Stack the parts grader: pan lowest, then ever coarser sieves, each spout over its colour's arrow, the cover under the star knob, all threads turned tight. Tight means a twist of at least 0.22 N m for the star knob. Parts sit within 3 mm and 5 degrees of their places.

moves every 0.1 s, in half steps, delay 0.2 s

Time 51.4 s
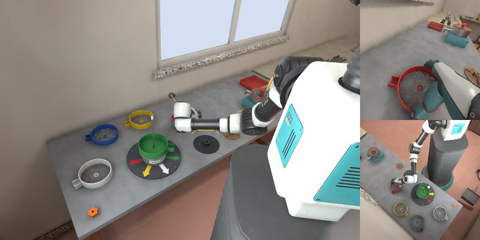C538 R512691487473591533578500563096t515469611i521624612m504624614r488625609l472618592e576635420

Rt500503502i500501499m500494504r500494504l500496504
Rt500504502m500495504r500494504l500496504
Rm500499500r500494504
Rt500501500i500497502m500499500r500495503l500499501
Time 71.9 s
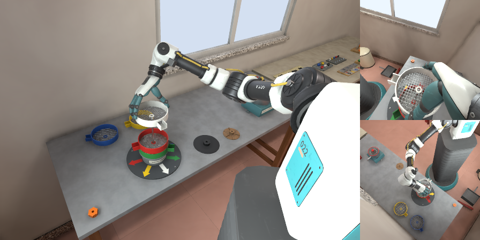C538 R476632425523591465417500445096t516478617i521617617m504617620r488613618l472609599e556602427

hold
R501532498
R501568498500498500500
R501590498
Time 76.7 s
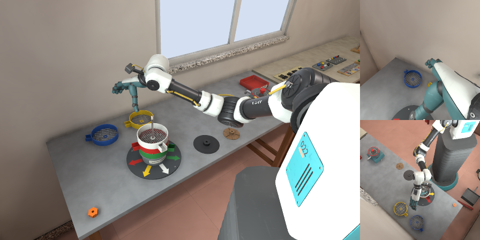C538 R447630438467590473436500577096t515463606i521630606m504630608r488631604l469624585e551620413

R502486475500540500500
R508490475500540500500
R513496478500538500500
R517500479500538500500
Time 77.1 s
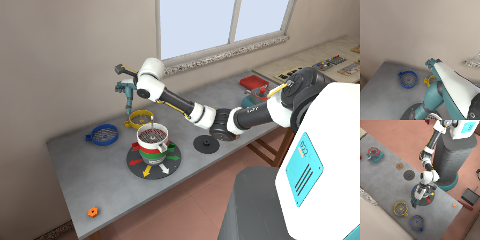C538 R446628433460590484463500593096t515463606i521630606m504630608r488631604l469624585e541627399

R517502479500538500500
R515504479499540498500
R516506481501540498500
R514508484502538499500
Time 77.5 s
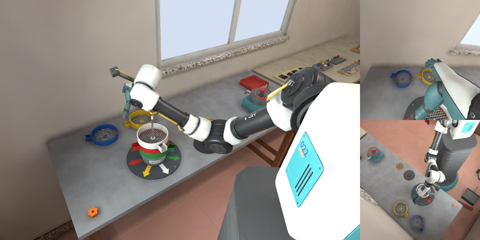C538 R449629430458590495489500599096t515463606i521630606m504630608r488631604l469624585e536630388

R515510486500538500500
R511512489500538500500
R510512489500540500500
R508514490500540500500
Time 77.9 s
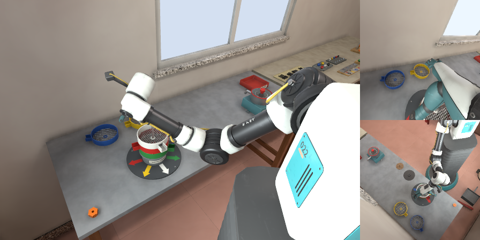C538 R451631428458591506513500599096t515463606i521630606m504630608r488631604l469624585e533632381

R504514491500540500500
R502516493500540500500
R498514494500540500500
R499510496500530500500
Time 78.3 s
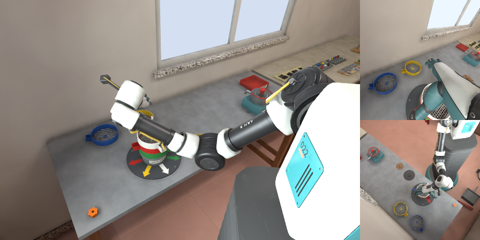C538 R452635427461591517540500592096t515463606i521630606m504630608r488631604l469624585e528631374

hold
R501498498
hold
hold
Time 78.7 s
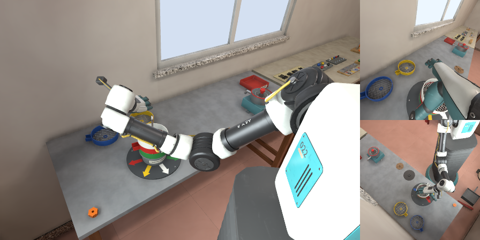C538 R452637427465591523555500584096t515463606i521630606m504630608r488631604l469624585e524628371

hold
hold
B502500499
B507500498
B515499495
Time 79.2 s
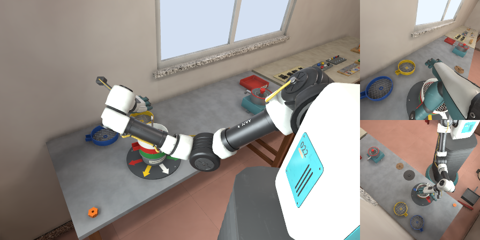C538 R452637427464591523555500584096t515463606i521630606m504630608r488631604l469624585e524628371

R498498499 B523498493
B530497491
B535496489
B539496487
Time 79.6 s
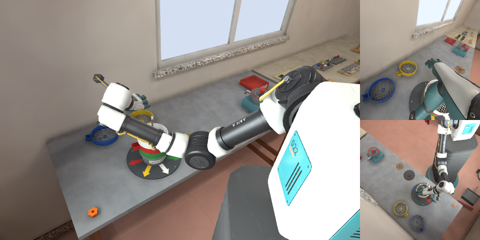C538 R448636430464590524556500583096t515463606i521630606m504630608r488631604l469624585e519628373

B543496486
B546496486
B547495485
B547495485
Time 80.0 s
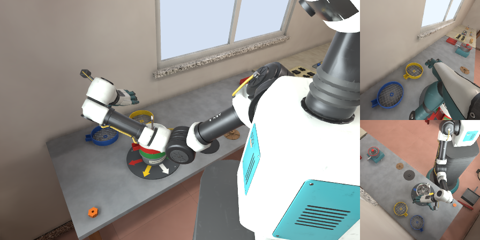C538 R435637439466591525559500581096t515463606i521630606m504630608r488631604l469624585e505628378

B545495485
B543496486
B539496488
B534497489
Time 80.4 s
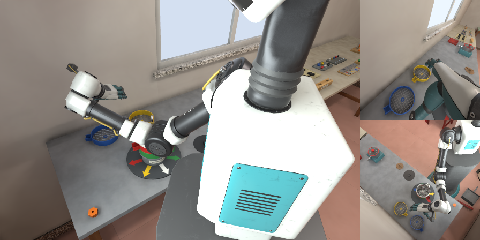C538 R421637449467591526563500578096t515463606i521630606m504630608r488631604l469624585e489628385

B529497491
B522498493
B515499495
B507500498
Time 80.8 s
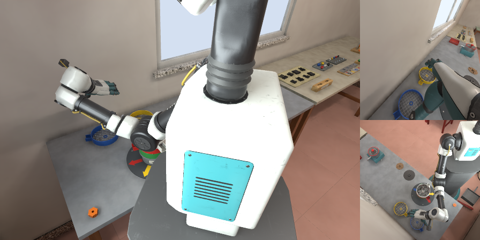C538 R412637456468591527565500576096t515463606i521630606m504630608r488631604l469624585e477628391

hold
hold
hold
hold
